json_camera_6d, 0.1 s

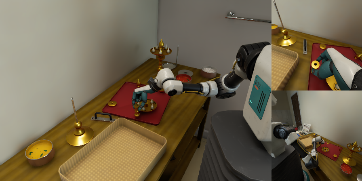R 6 87 1069, -26 95 20, -78 -33 53, 8, tips 15 30 124, 16 60 125, 6 45 63, -10 42 56, -22 42 51. Base. Camera 728, -2 -84 -54
{"arm": {"position": [0.006, 0.087, 1.069], "rotation": [-0.565, 0.018, -0.825, -0.783, -0.326, 0.530], "gripper": 0.008, "thumb": [0.015, 0.030, 0.124], "index": [0.016, 0.060, 0.125], "middle": [0.006, 0.045, 0.063], "ring": [-0.010, 0.042, 0.056], "little": [-0.022, 0.042, 0.051]}, "base": [0.000, 0.000, 0.000]}

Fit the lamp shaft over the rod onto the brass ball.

{"arm": {"position": [-0.029, 0.061, 1.036], "rotation": [-0.574, 0.013, -0.818, -0.775, -0.331, 0.539], "gripper": 0.000, "thumb": [0.016, 0.043, 0.120], "index": [0.017, 0.048, 0.121], "middle": [0.006, 0.044, 0.063], "ring": [-0.010, 0.042, 0.056], "little": [-0.022, 0.042, 0.051]}, "base": [0.000, 0.000, 0.000]}
